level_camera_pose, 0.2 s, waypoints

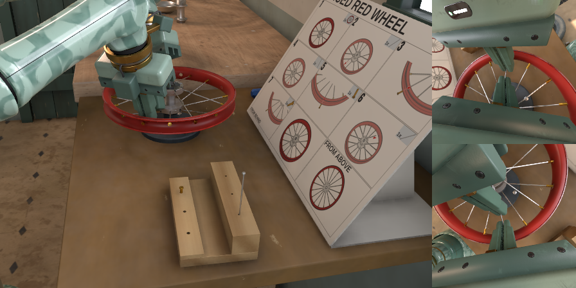R -106 331 666, 11 94 33, 95 0 -31, 3. L -95 326 702, 20 84 -51, -83 42 37, 0. Base. Camera 406, 2 50 87, 100 -3 0
R473583416511594533595500469003 L476581425520584449417542537000 B500500500

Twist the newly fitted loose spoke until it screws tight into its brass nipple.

R473583416511594533595500469000 L476582425533574441429560537000
